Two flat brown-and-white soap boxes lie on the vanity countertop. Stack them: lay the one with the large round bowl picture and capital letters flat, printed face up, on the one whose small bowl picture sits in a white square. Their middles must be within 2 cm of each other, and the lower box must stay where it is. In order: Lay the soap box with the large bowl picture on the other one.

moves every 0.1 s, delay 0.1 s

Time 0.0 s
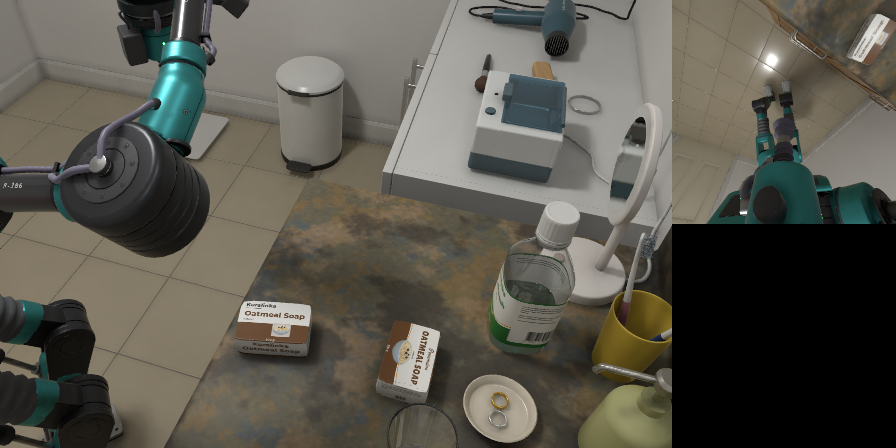C544 R450591405500600500546500411040e458575343

hold
R505502496500502500500
R512504490500504500500e495497485
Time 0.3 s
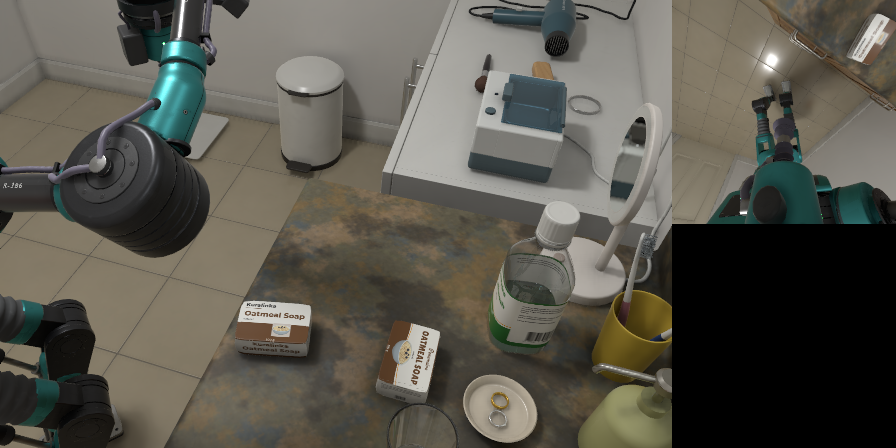C544 R450591405500600500545500411040e458575342

R522507482500506500500e490493473
R532511474500508500500e487495468
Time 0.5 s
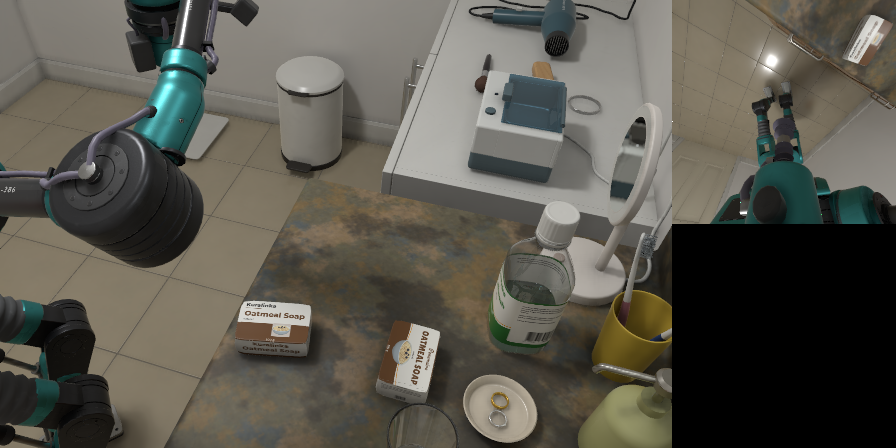C544 R455593401500600500541500409040e456574336

R539513470500510500500e487501468
R541514469500511500500e489506474
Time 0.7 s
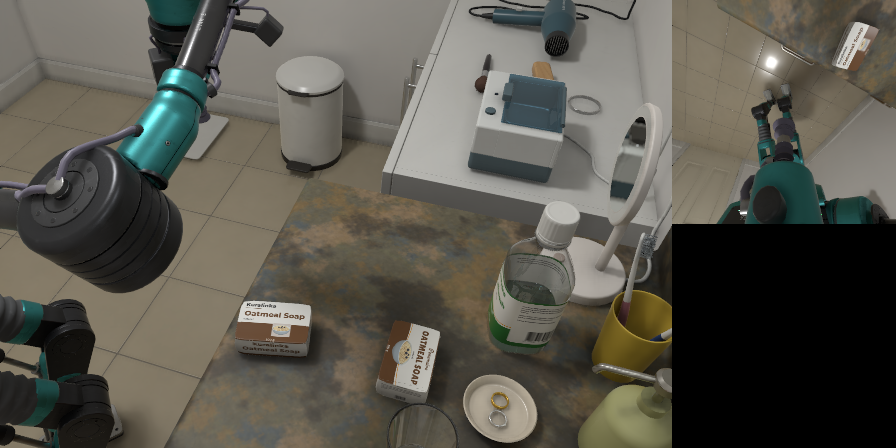C544 R464596394500600500534500406040e453574329

R540515469500511500500
R540515468500511499500
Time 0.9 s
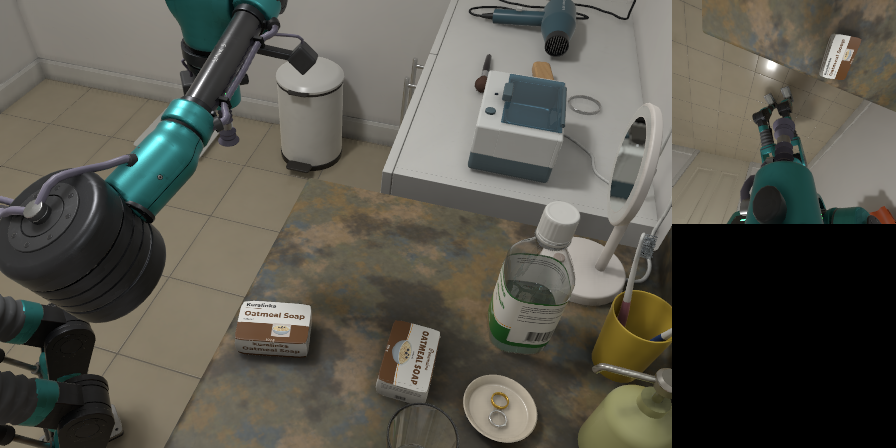C544 R473599387499600500526501403040e451576325

R540516468500512499500
R540517469499512499500
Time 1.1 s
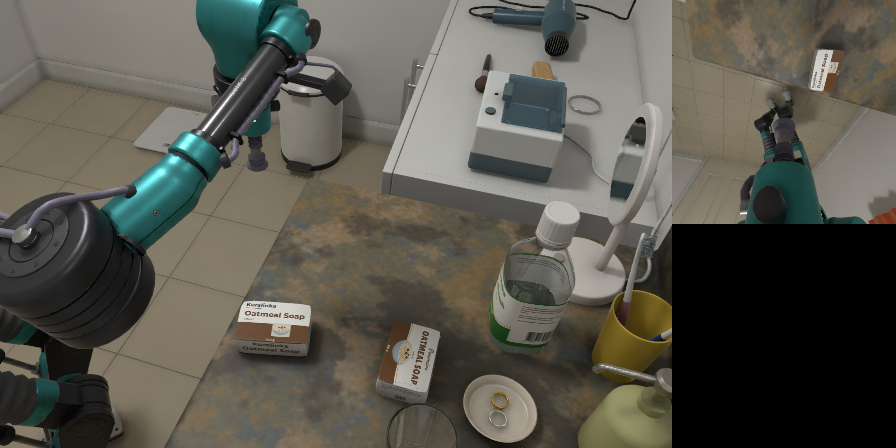C544 R481603380499600501517501401040e450578321

R540518469499513499500
R539518469500513500500
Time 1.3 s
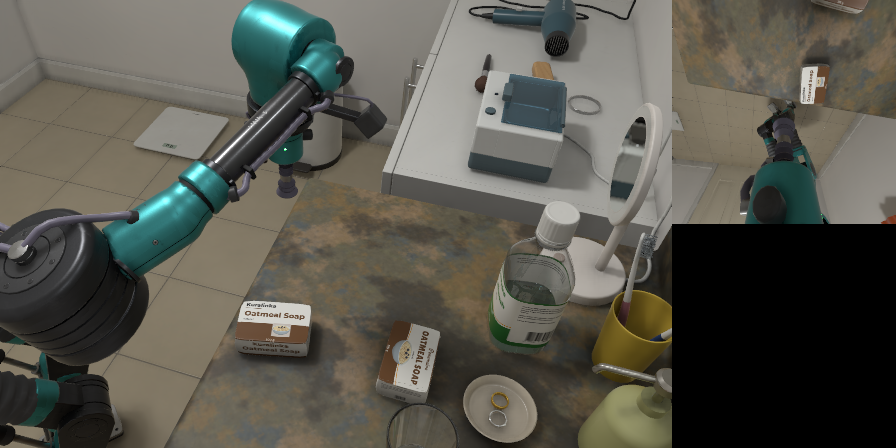C544 R490606373500600500507500400040e449580320

R539519469500512500500
R539521470500512499500
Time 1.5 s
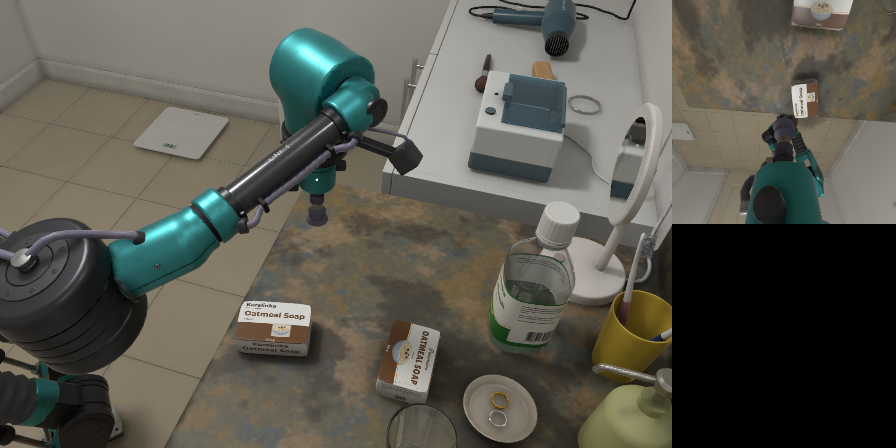C544 R499611366499600500498500400040e449582320

R538523471499512499500e505504506
R537525472499511499500e507502510
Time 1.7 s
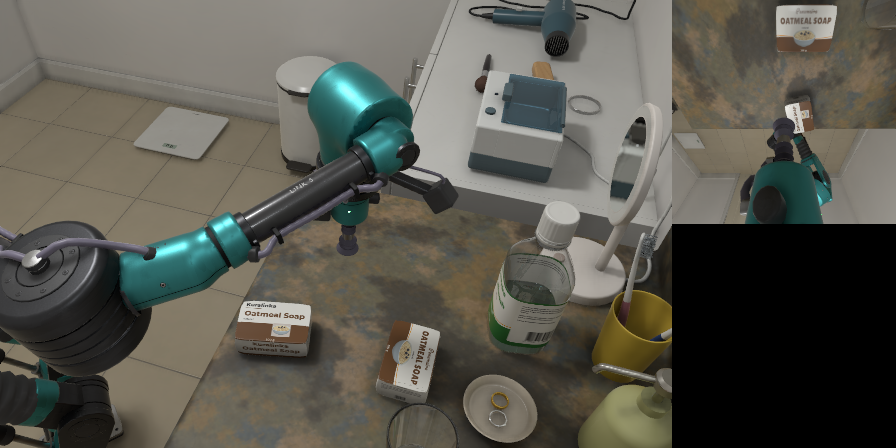C544 R507616359499600500488500401040e450583321

R535528475500510499500
R531532477500509499500
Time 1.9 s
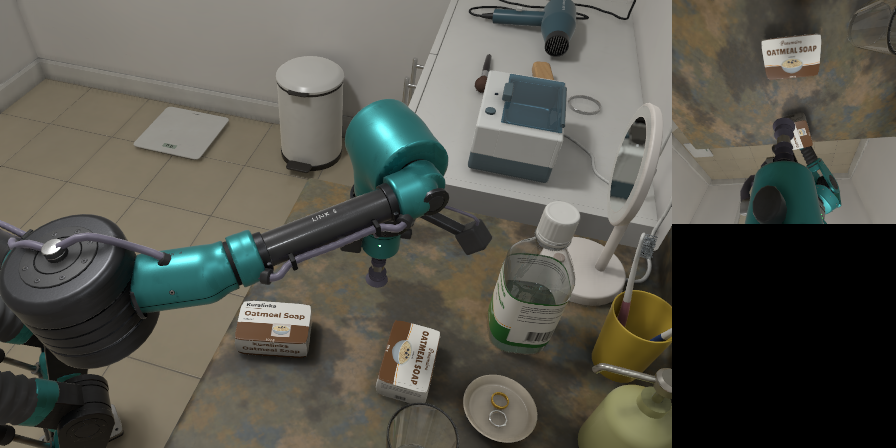C544 R515622353499600500481500402040e452584324

R523532483500508499500
R513527491500507499500
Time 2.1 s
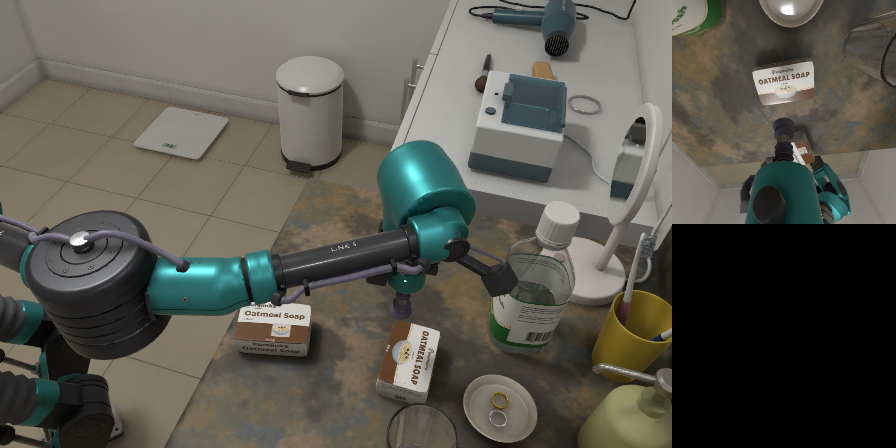C544 R521629349499600500474500403040e454586327

R506517497500505499500
R502507501
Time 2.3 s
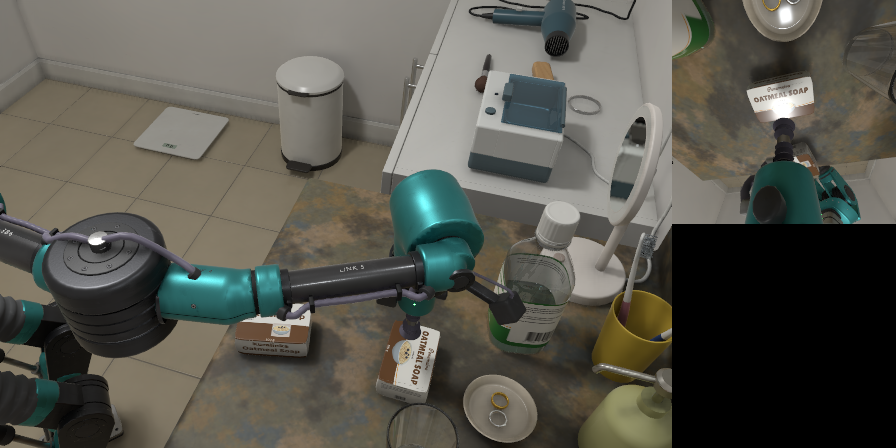C544 R522633348499600500470500404040e455588328

hold
hold
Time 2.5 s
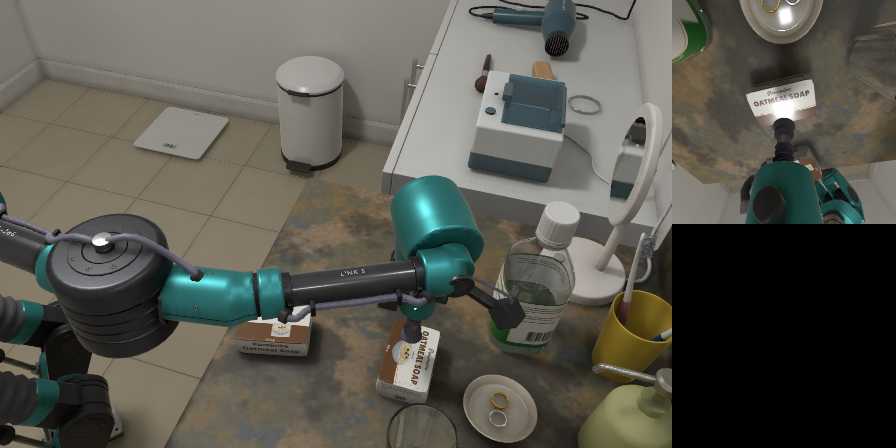C544 R522634348500600500470500405040e455588328

R500501500
R501509500
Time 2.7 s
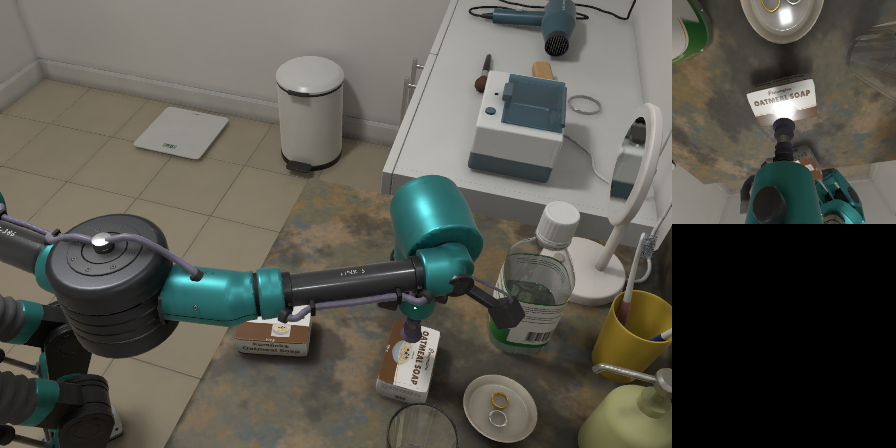C544 R522634348500600500470500405040e455588328

R503517500
R503520500
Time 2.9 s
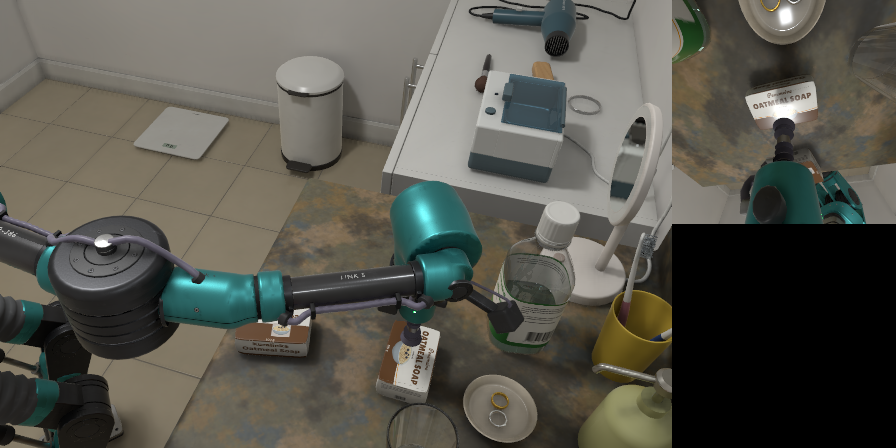C544 R523638348500600500470500405040e455590329

R501519500
R500515500
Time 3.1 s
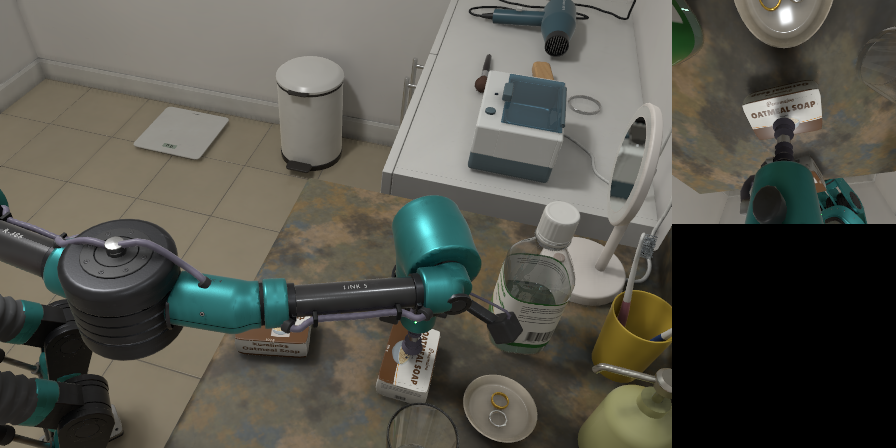C544 R523642348500600500470500405040e455592330

R500511500500500500460
R500507501
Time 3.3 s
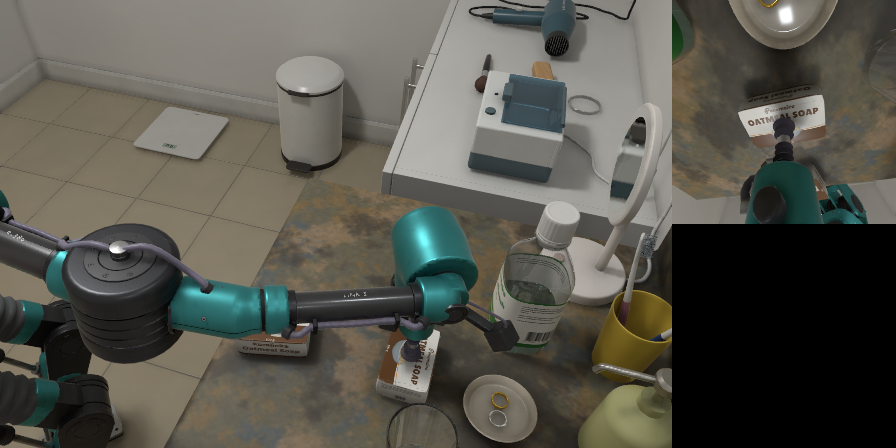C544 R523644348500600500470500405040e455593330

R500504501
hold
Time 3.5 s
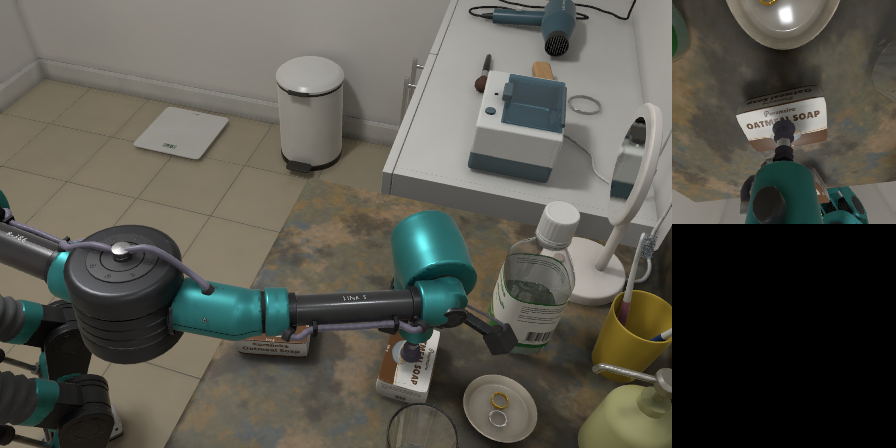C544 R523645348500600500470500405000e455593330

R500501500
R500495500
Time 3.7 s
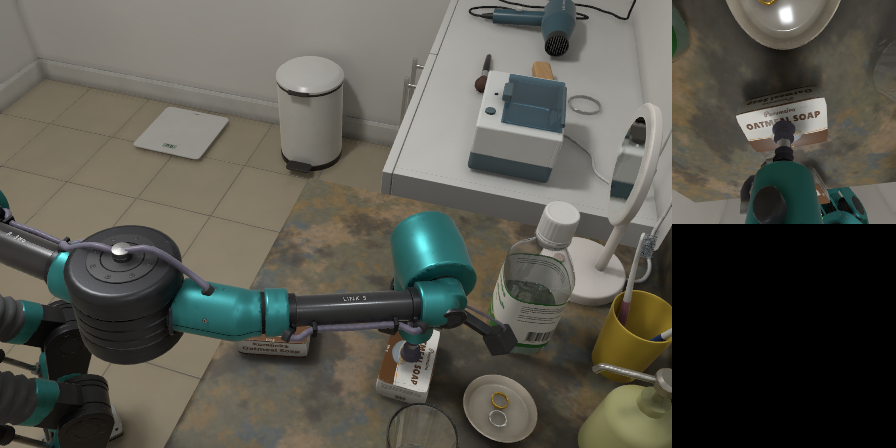C544 R523645348500600500470500405000e455593330

R500487500
R500476500
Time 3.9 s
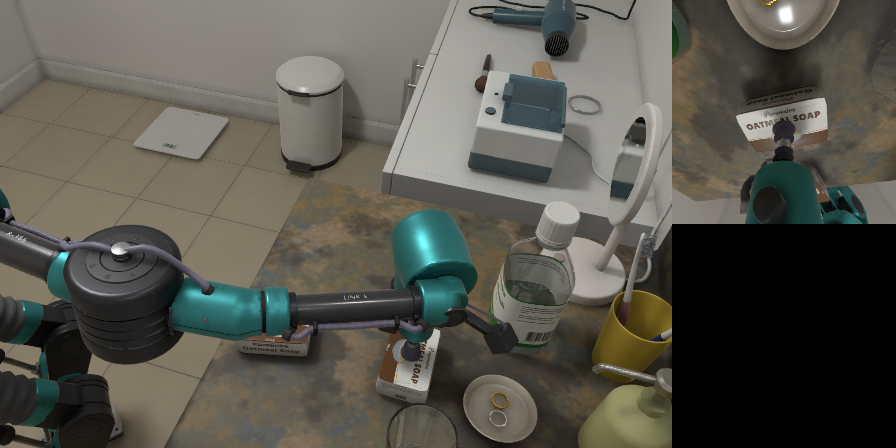C544 R523643348500600500470500405000e455592330

R500471500
R500475500
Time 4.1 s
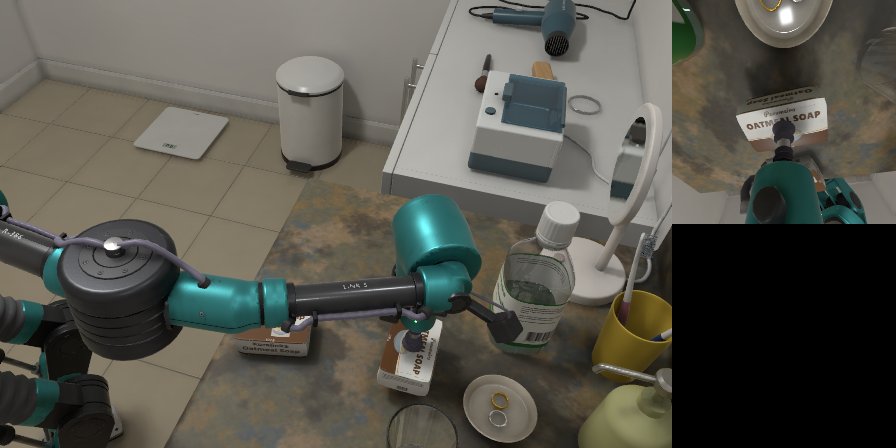C544 R523636348500600500470500405000e455590330

R500482500
R500490500
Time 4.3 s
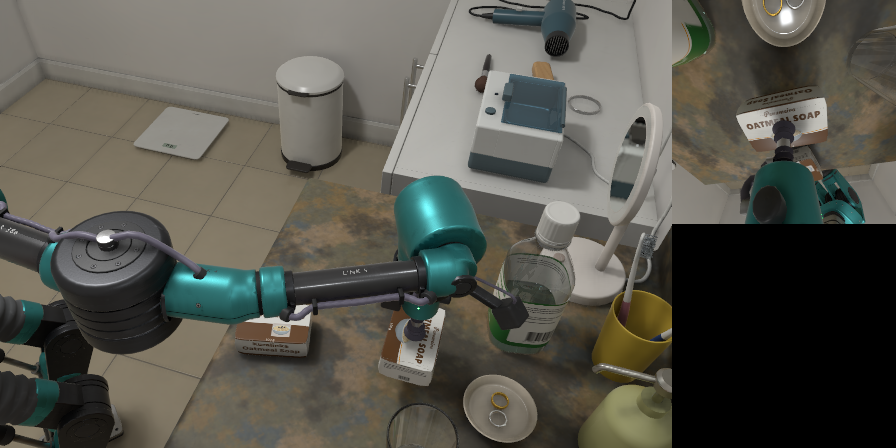C544 R523632348500600500470500405000e455588330

hold
hold
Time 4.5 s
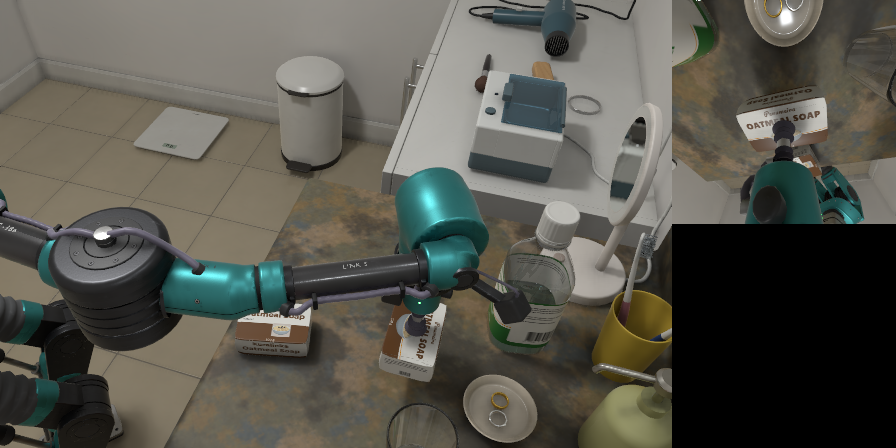C544 R523631348500600500470500405000e455588330

hold
R491499503500509500500
R481498506500519500500
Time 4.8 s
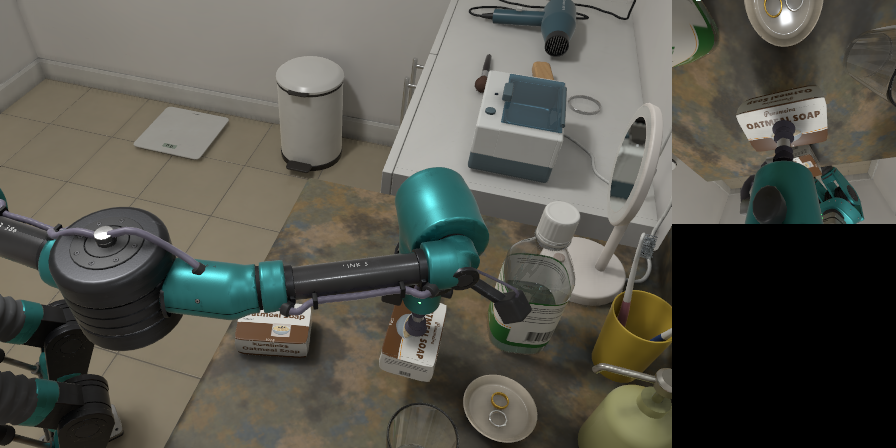C544 R522631348500600500468500405000e454588328

R470496508500525500500
R461496510500529500500
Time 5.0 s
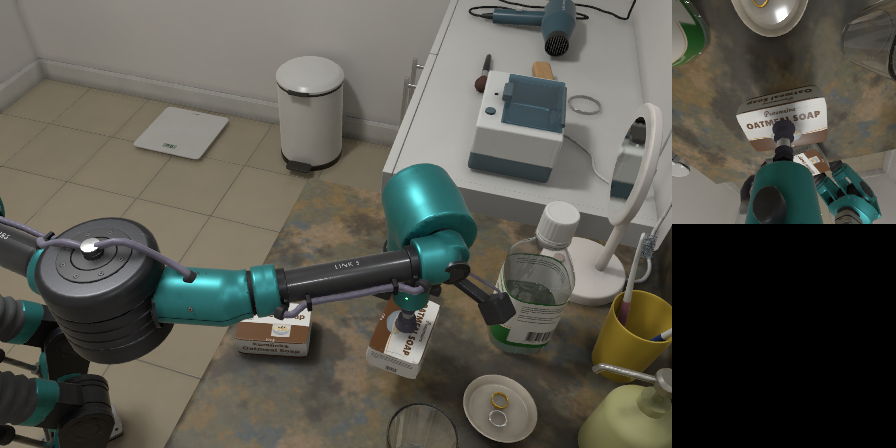C544 R517631350500600500453500412000e451587322

R455497512501532501500
R453497513501535501500
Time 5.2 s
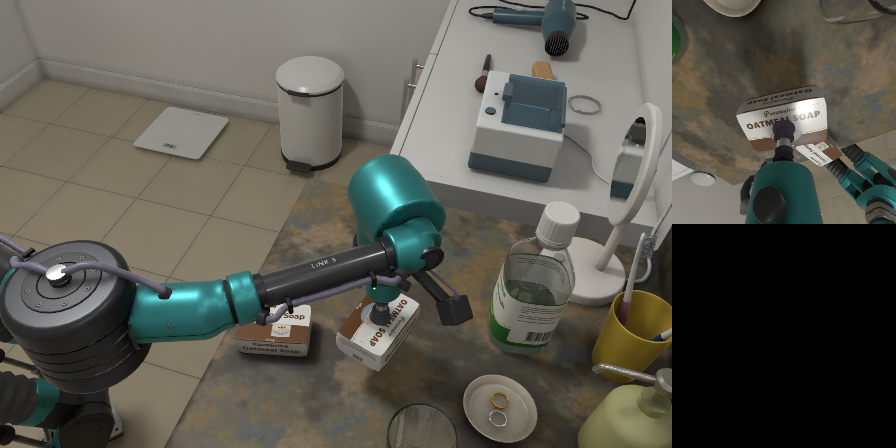C544 R508630352501600499434500425000e446588315

R452498513501536501500
R453501513501535501500
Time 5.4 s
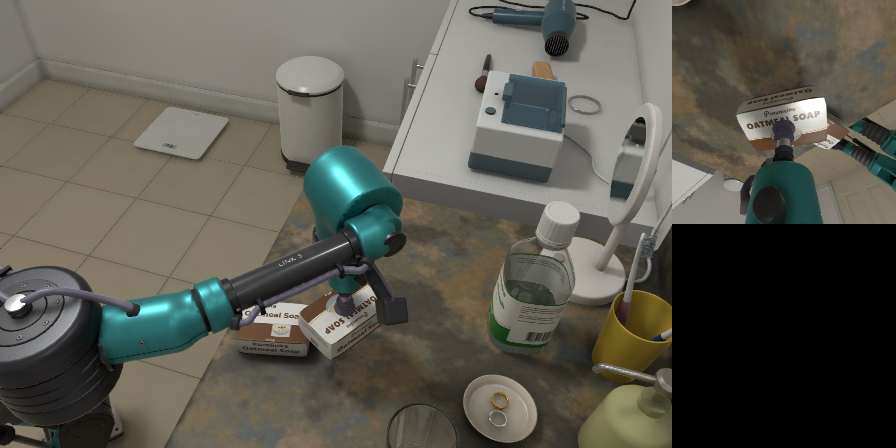C544 R498630355501600500416500446000e442588310

R460505511500533501500
R470509508500531501500
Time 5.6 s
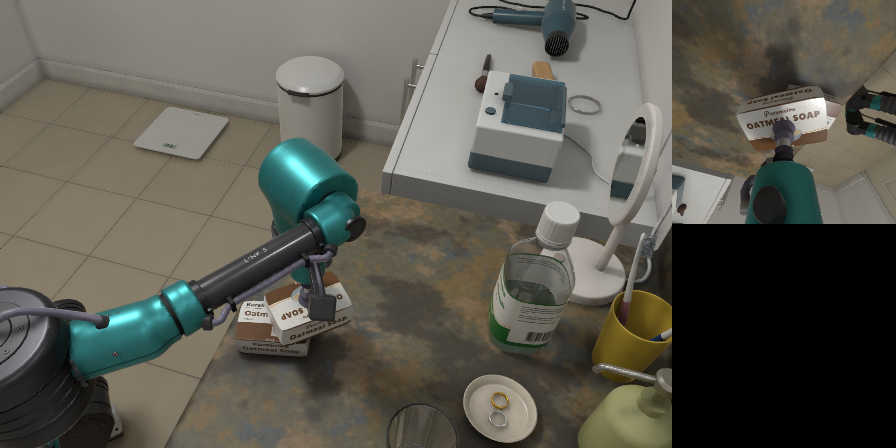C544 R488630358501600500405501469000e439589306

R483511505500527501500
R494511502501522500500
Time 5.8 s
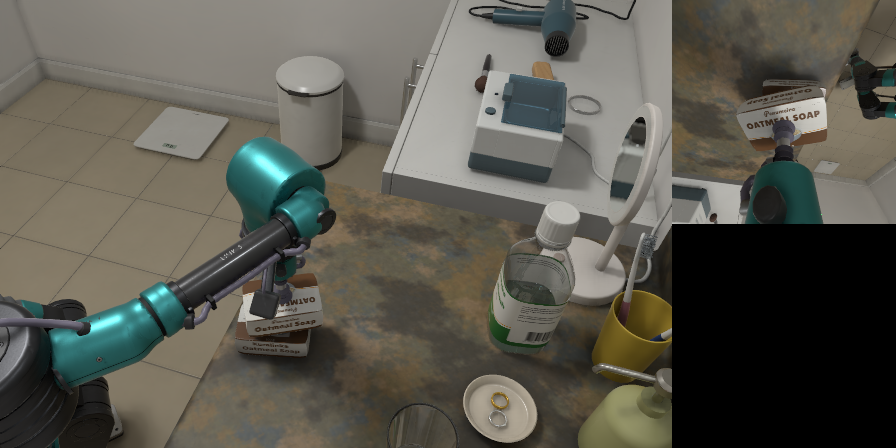C544 R482633359500600500400500492000e437589305

R499510501501512500500
R500508500
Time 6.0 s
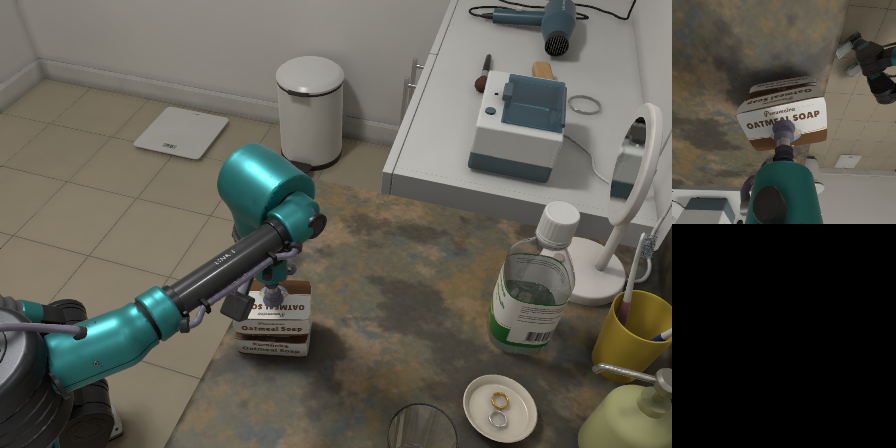C544 R481635360500600500400500506000e437590305

R500504500
R500502500
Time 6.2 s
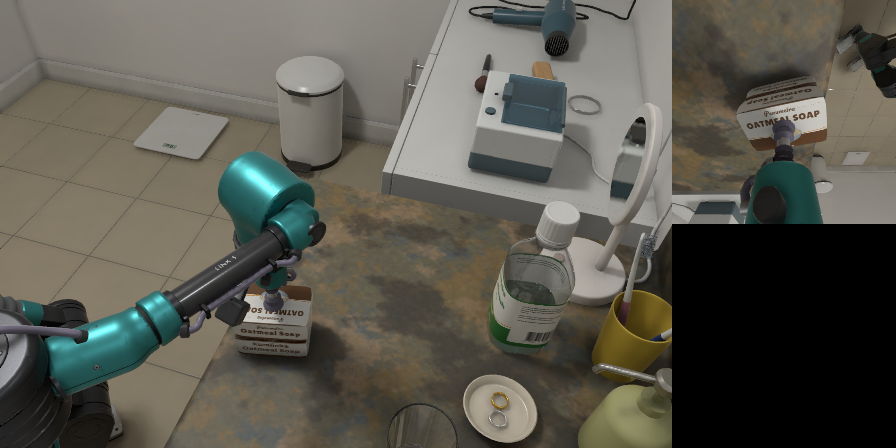C544 R481636360500600500400500507000e437590305

hold
hold
R500502500499500500530
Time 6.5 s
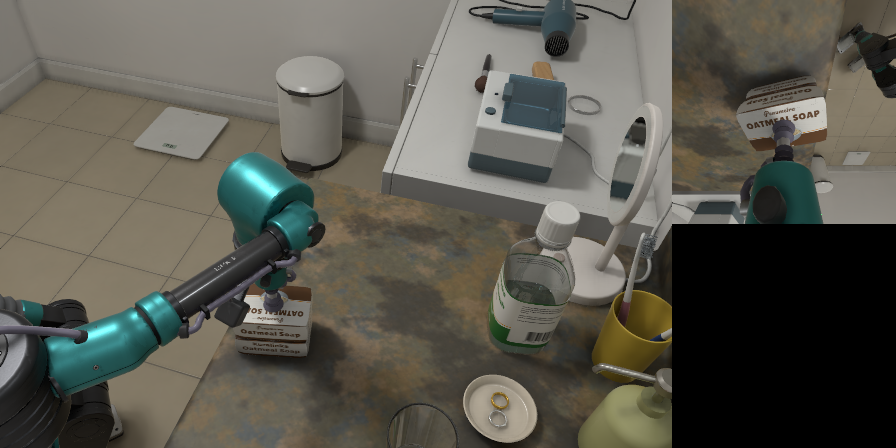C544 R481636360500600500400500507000e437590305

hold
hold
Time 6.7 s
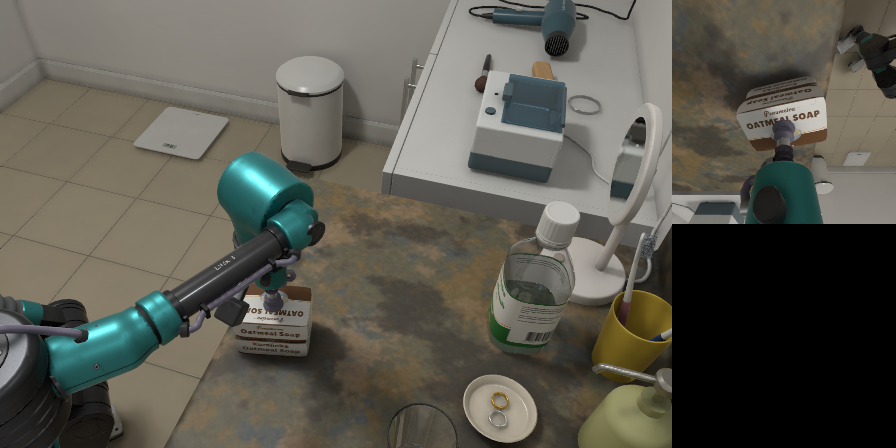C544 R481636360500600500400500507040e437590305

hold
hold
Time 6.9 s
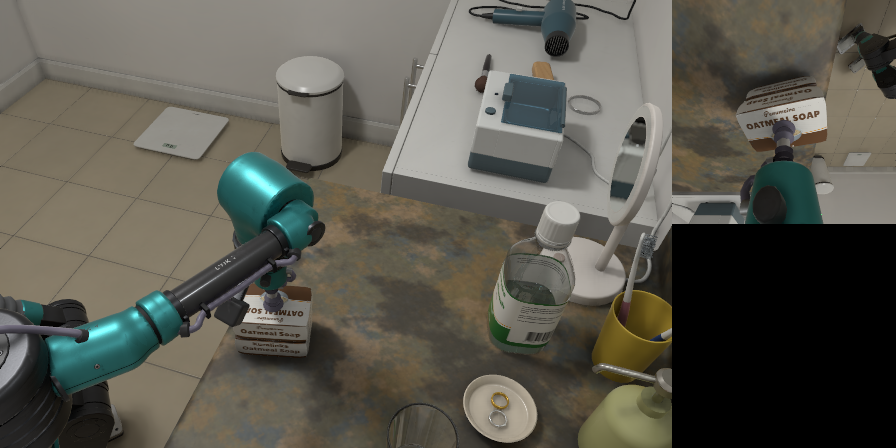C544 R481637360500600500400500507040e437590305

hold
R501497500
R501490500
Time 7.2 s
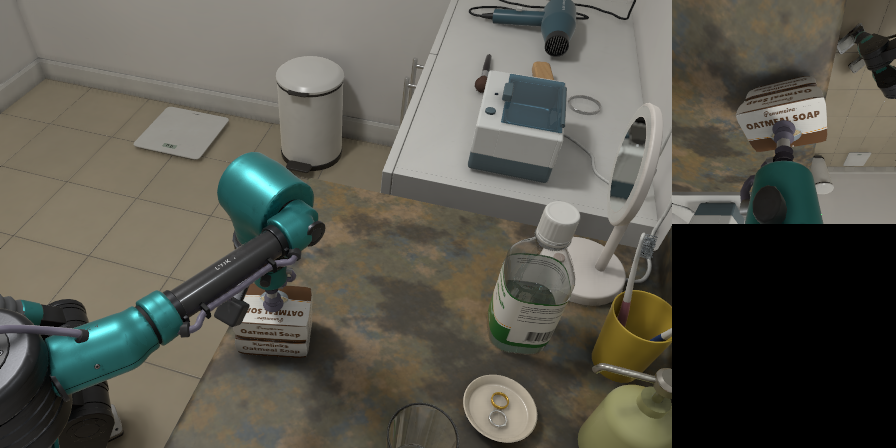C544 R481636360500600500400500507040e437590305

R500480500
R500469500
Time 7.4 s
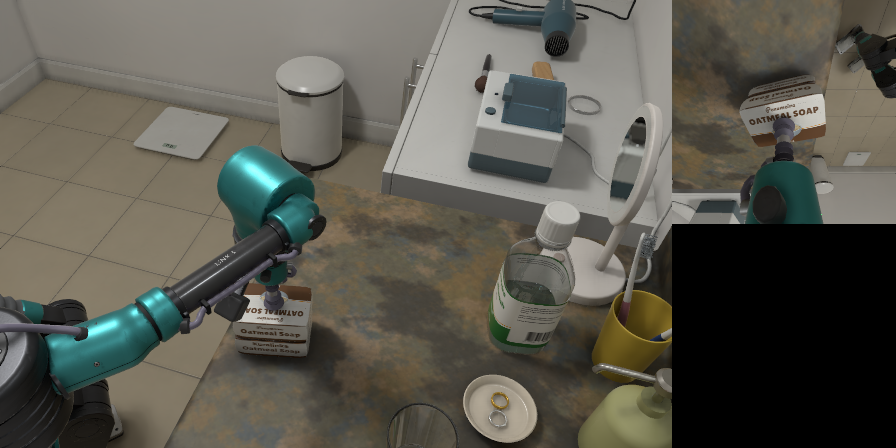C544 R481632360500600500400500507040e437589305

R500463500
R500462500
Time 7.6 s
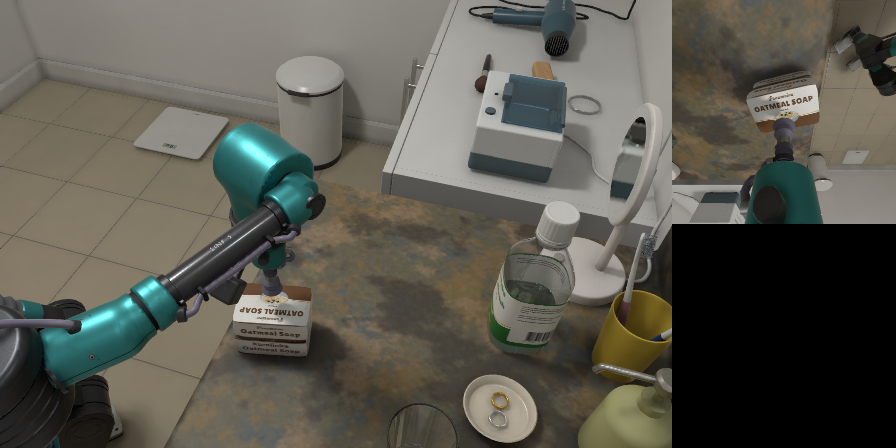C544 R481623360500600500400500507040e438588306

R500466500
R500475500
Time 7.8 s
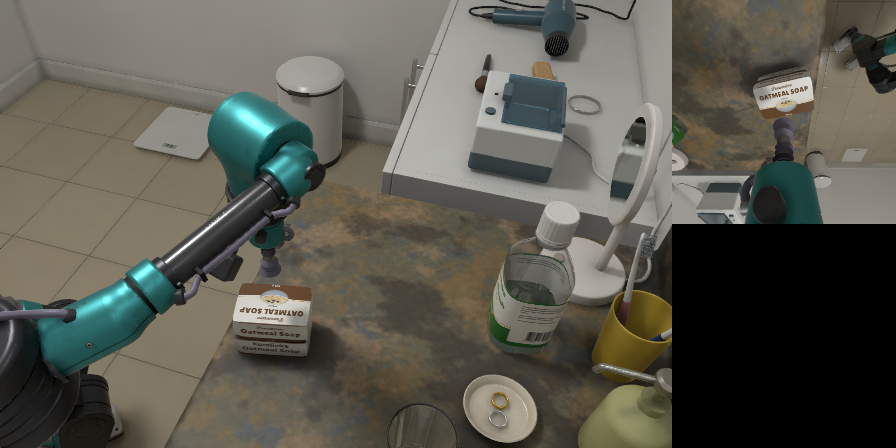C544 R481616360500600500400500507040e439587307

R500486500
R500495500
